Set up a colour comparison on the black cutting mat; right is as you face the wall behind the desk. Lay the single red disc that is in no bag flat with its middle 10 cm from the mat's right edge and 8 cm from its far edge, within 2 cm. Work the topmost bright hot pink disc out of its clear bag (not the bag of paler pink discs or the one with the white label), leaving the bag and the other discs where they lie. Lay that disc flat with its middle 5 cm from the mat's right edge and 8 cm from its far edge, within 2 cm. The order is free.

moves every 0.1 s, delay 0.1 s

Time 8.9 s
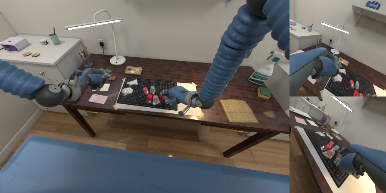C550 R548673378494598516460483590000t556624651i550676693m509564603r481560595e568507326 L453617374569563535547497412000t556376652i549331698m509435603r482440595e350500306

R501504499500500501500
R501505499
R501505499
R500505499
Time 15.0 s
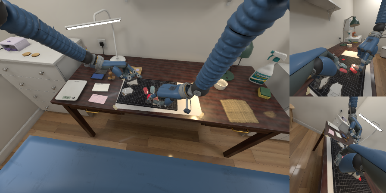C550 R532666372498599513417491555000t556624651i550676694m509564603r481560595e570498323 L472649408540588472418520446000t556376652i549331698m509435603r482440595e395520344

L524521508507524508500
L524522506507524508500e567539519
L525522505507524507500e569542515
L526522503507525507500e568546511
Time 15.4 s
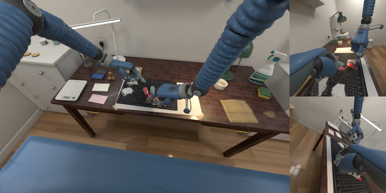C550 R531666372498599513417491555000t556624651i550676694m509564603r481560595e570498323 L478656411525592470406516470000t556376652i549331698m509435603r482440595e413528349

L526521501507525507500e566548508
Re504506502 L524519499507522507500e558547504
L520516498506518506500e549542502
L515510497504513504500
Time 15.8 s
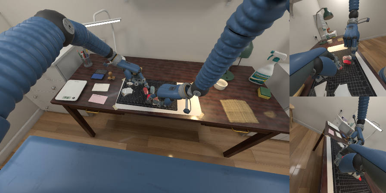C550 R531666372498599513417491555000t556624651i550676694m509564603r481560595e569498323 L484664412511595471401510496000t556376652i549331698m509435603r482440595e430539351

R500498498
hold
hold
hold
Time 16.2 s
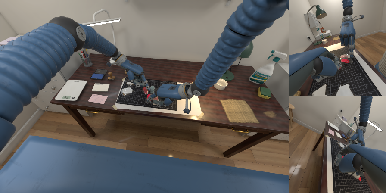C550 R531666372498599513417491555000t556624651i550676694m509564603r481560595e569498322 L485664412508596472400509501000t556376652i549331698m509435603r482440595e434541351

hold
R500503499 L502502498
R501507500 L504506498
R501512501 L506510498
R501513502 L507511498
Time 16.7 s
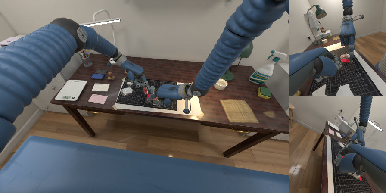C550 R531668372498599513417491555000t556624651i550676694m509564603r481560595e570500323 L486666412508596472400509501000t556376652i549331698m509435603r482440595e435543351

R500511502 L506509498
R500508500 L504505497
R500506499 L501504496
R501504499 L500502496
